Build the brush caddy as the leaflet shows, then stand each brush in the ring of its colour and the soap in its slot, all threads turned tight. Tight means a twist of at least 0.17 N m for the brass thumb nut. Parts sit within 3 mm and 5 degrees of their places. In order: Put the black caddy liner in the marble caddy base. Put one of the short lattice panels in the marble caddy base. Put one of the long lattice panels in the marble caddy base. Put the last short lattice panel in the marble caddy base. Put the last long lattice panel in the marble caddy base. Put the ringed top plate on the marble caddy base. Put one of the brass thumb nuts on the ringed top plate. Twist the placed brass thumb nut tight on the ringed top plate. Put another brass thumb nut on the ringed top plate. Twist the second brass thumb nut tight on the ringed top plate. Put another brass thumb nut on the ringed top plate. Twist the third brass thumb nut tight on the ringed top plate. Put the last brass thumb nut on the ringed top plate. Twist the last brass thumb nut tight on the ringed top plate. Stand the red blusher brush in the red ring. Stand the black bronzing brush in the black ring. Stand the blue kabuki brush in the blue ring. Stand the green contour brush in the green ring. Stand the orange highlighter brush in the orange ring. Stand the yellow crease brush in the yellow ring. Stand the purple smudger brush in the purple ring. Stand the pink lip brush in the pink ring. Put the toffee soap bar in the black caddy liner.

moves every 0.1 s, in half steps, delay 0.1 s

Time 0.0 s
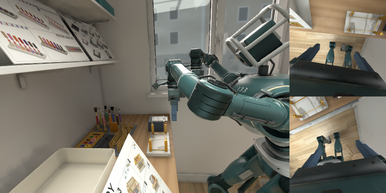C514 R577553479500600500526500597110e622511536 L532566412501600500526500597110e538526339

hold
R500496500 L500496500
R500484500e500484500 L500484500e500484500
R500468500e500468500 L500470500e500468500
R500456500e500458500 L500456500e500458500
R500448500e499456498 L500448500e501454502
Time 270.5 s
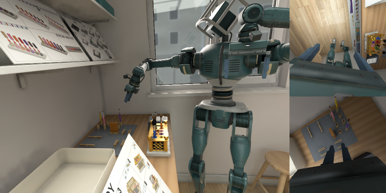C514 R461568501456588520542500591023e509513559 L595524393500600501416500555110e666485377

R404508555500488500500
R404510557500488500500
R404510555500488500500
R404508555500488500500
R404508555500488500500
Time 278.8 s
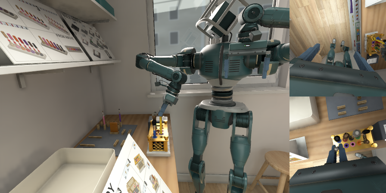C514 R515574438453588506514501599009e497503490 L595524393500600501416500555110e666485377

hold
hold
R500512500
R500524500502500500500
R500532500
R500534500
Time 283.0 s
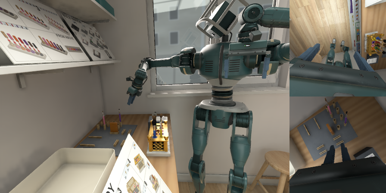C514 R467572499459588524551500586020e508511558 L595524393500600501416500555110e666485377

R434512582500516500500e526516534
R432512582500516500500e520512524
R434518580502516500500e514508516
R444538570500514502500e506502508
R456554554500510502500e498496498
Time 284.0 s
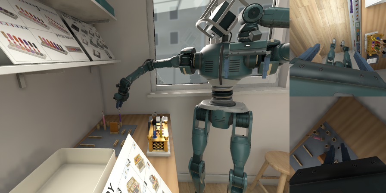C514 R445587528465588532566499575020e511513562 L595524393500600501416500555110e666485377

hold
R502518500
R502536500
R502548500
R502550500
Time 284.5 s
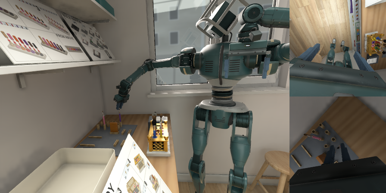C514 R446592528465588531566499575020e509512560 L595524393500600501416500555110e666485377

R502540500
R500528500
R500514500
R500506500
hold
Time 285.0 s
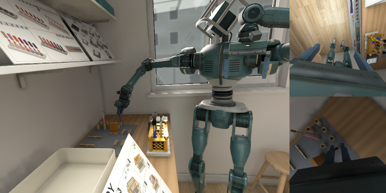C514 R446600528465588532566499575020e507512557 L595524393500600501416500555110e666485377

R500500500500500500480
hold
hold
hold
hold
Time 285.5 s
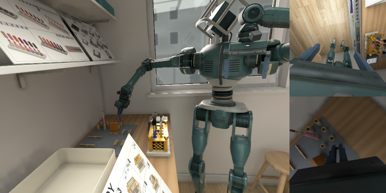C514 R446600528465588531566499575010e507512557 L595524393500600501416500555110e666485377

hold
hold
hold
R500498500
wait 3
R500484500
R498462500
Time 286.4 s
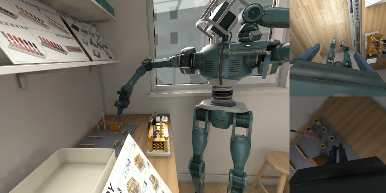C514 R446599528465588531566499575010e507512557 L595524393500600501416500555110e666485377

R500438500e514494526
R502420498
R510408488500496500500
R522406474500492500500
R542424454500486500500
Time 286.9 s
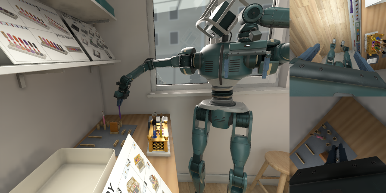C514 R448577525464588530564500577010e513511564 L595524393500600501416500555110e666485377

R558442436502480500500
R568456426502478500500
R570462422500478500500
R570464422500476498500
R570462422500476498500
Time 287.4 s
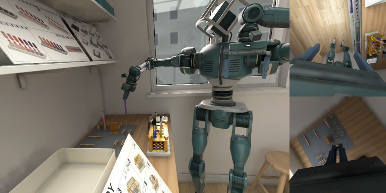C514 R464564506458588523547500588010e511510563 L595524393500600501416500555110e666485377

R570462422500476500500
R570462422500478500500
R570462424500478498500
R570462424500476498500
R570462424500476500500
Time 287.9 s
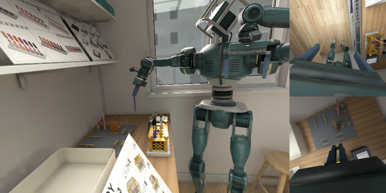C514 R483554485454588513527499596010e504508551 L595524393500600500416500555110e666485377

R570462422500476500500e468478426
R570462422500476500500e470468418
R570464422500476500500
R572474422500476500500
R574488418500476498500
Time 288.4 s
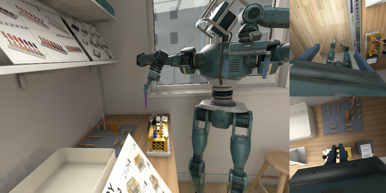C514 R501545463452588502505500600010e496501529 L595524393500600501416500555110e666485377

R572514420500476498500
R566536428498478500500
R550566448498484500500
R530590468498490500500e498526456
R512600486
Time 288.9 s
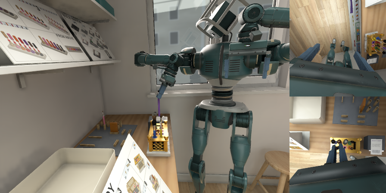C514 R516557447453588494488500599010e494502507 L595524393500600501416500555110e666485377

R502596496
R500576502500500498500
R500550502
R500524500
R500508500
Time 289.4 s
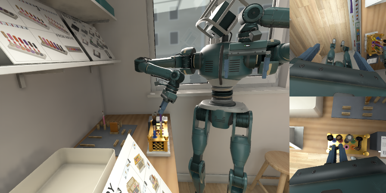C514 R516575446453588494488501599010e494509504 L595524393500600501416500555110e666485377

hold
hold
hold
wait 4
R500512498
R500526498
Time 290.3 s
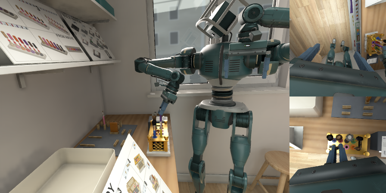C514 R516576446453588494488500599010e494510504 L595524393500600501416500555110e666485377

R500532500
R500534500500500502500
R500544500
R500554500
R500552500
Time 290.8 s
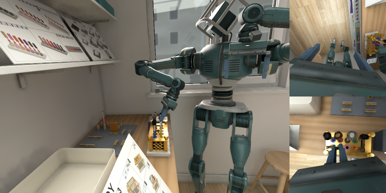C514 R516587446452588494488500599010e495515502 L595524393500600501416500555110e666485377

R500544500
R502534500
R500526500
hold
R500504500
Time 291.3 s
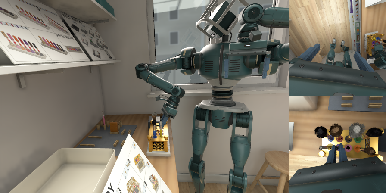C514 R516595446453588494488500599010e496519500 L595524393500600501416500555110e666485377

hold
hold
R500500500500500500510
R500500500500500500508
hold
hold
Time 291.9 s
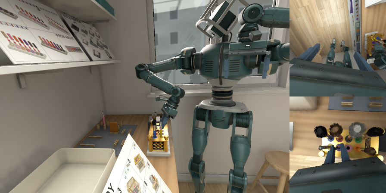C514 R516595446453588494488500599018e496519500 L595524393500600501416500555110e666485377

R500490500
R500470500e496480504
R500444500e494466508
R500422500
R490408508
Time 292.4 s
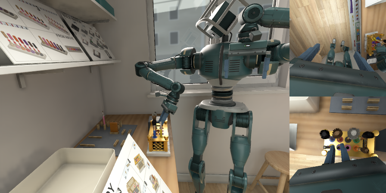C514 R516584446453588494488500599018e495513502 L595524393500600501416500555110e666485377

R472402520
R448420536
R426454550
R410484560502502500500
R406500565
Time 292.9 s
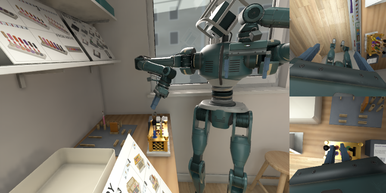C514 R501568457453588495488500599018e495507525 L595524393500600501416500555110e666485377

R406506565500502500500
R406508567
R404508567500502500503
R406508565500502500500
R406508565
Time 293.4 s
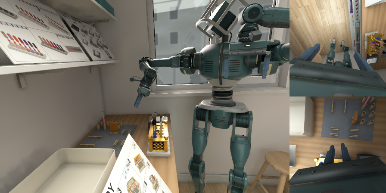C514 R474570477453588496490499599021e503509550 L595524393500600501416500555110e666485377

R406508565500502502500
R406508565
R406506565500502500500
R406506565
R406508565500502500500e512506512
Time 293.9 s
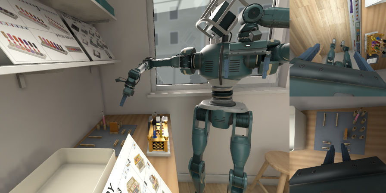C514 R452572493453588497491499600021e509510560 L595524393500600501416500555110e666485377

R408508563e506506506
R408506563500502502500e502502498
R406506565e494500490
R406508565500502500500
R414522558
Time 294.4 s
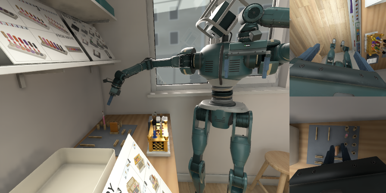C514 R427574511454589498493499600021e508510559 L595524394500600500416500555110e666485377

R426544550
R448556536
R474552518
R492538504
hold
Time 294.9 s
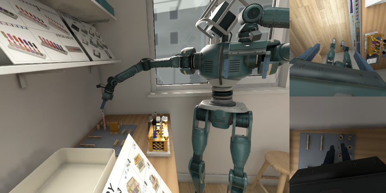C514 R416586519454589497493499600021e503511551 L595524393500600501416500555110e666485377

hold
hold
hold
R500502500
R502502498
R502502498
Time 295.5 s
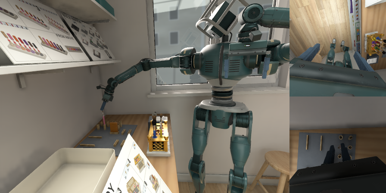C514 R416586519454589498493499600021e503511551 L595524393500600501416500555110e666485377

hold
hold
R500518502
R498538504
R498550502
R500550500
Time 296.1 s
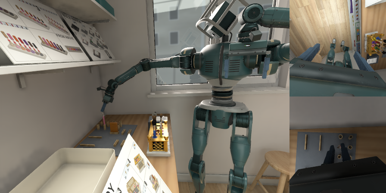C514 R416593519454589498493499600021e502512548 L595524393500600501416500555110e666485377

R500542500
R500530502
R500516500
hold
hold
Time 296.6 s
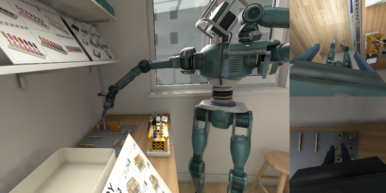C514 R416600519454589498493499600021e500513544 L595524393500600501416500555110e666485377

R500500500500502500479
hold
hold
hold
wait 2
R500482500
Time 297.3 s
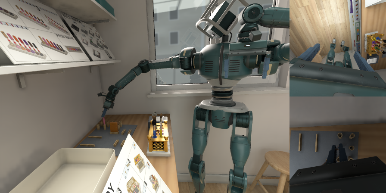C514 R416600519454589498494499600010e500513544 L595524393500600501416500555110e666485377

R502460500
R500434500
R502416498
R514406486
R528406470
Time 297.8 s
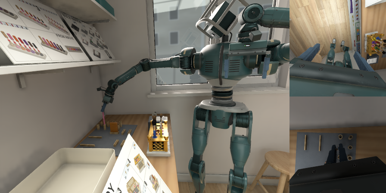C514 R416585519454589498494499600010e504510553 L595524393500600501416500555110e666485377

R546426448500502500500
R564450432500504500500
R574464426500506500500
R578468424500506500500
R582470428500506500500
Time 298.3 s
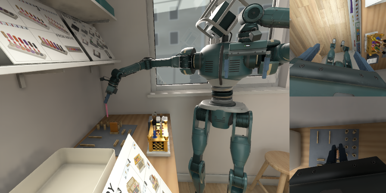C514 R433567501452588500498499600010e507509557 L595524393500600501416500555110e666485377

R584470430500506500500
R586470432
R588470434500504498500
R590470438500506498500
R592470441500506498500
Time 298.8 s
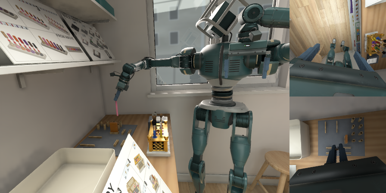C514 R453560484452588502502499600010e504509552 L595524393500600501416500555110e666485377

R592470445500506500500e480488462
R594470447500506500500e478482456 Le502494500
R598470447e480482448
R598470453500504498500e480480442
R600468457500506498500
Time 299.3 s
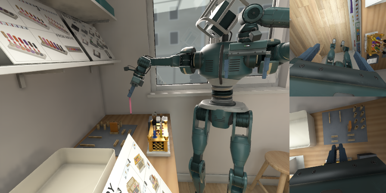C514 R478552469452588503507500600010e498505540 L595525393501600501416500555110e666485377

R600468459500506498500
R604470461500506500500
R604476465500506500500
R600500469500506498500
R592530473e500474414
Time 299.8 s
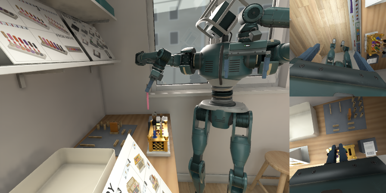C514 R505544459452588505512501599010e495498518 L595524393500600501416500555110e666484377

R566566482500504500500e502488428
R536594492
R514608498
R504604500
R500578500
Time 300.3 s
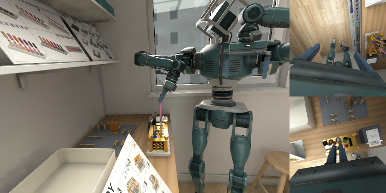C514 R517565455453588506514500599010e494503505 L595524393500600501416500555110e666484377

R500552500
R500526500
hold
hold
hold
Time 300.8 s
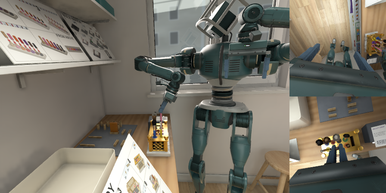C514 R517575455453588506514501599010e494507504 L595524393500600501416500555110e666484377

hold
hold
R498498500
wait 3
R500512500
R502524500502500498500
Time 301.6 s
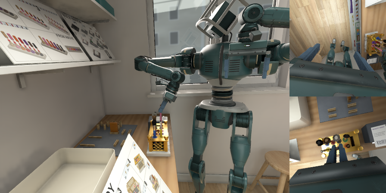C514 R517575455453588506514501599010e494507504 L595524393500600501416500555110e666484377

R502532500
R500534500
R500546500e502514488
R500554500
R502552500
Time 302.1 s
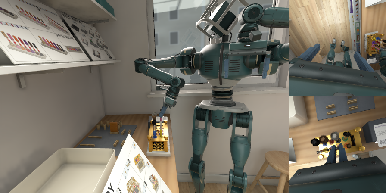C514 R517585455453588507514500599010e495511501 L595524394500600501416500555110e666485377

R500544500
R500534500
R500526500
hold
R500504500
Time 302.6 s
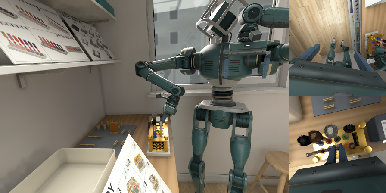C514 R517595456454588507514500599010e495516500 L595524393500600501416500555110e666485377

hold
hold
R500500500500500500510
R500500500500500500508
hold
hold
